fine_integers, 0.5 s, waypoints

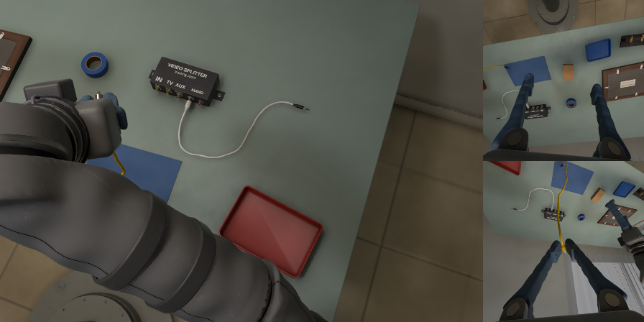R 445 -228 424, 50 26 -82, -46 89 0, 9. L 442 41 230, 0 0 -100, 32 95 0, 124. Camera 294 -475 893, 29 13 -95, 33 -94 -3
44456,-22785,42436,-6034,24776,1832,929,44197,4121,22967,5086,30956,8,12400

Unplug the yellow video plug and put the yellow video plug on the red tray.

46885,-43652,45382,-9417,23949,2929,0,44212,4092,22958,5086,30958,24,12400
